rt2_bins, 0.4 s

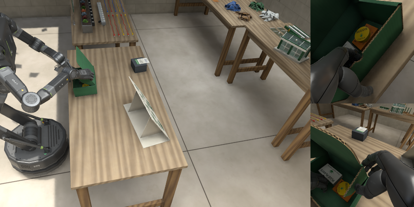R 501 -123 178, 1 51 -86, 97 20 13, 40, tips 13 22 124, 21 77 125, 4 76 125, -13 70 122, -28 72 109. L 419 28 21, -3 2 -100, -91 41 3, 65, tips 15 -6 124, 21 -88 125, 4 -85 125, -13 -88 121, -27 -89 109. Base. Camera 454 -1591 1324, 28 66 -70, 95 -30 9

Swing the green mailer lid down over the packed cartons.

0 109 128 117 127 120 126 141 128 125 128 128 130 129 128 128 128 128 128 128 128 128 128 128 128 128 128 128 128 69 128 128 128 128 128 128 127 126 128 128 128 128 128 128 128 128 128 128
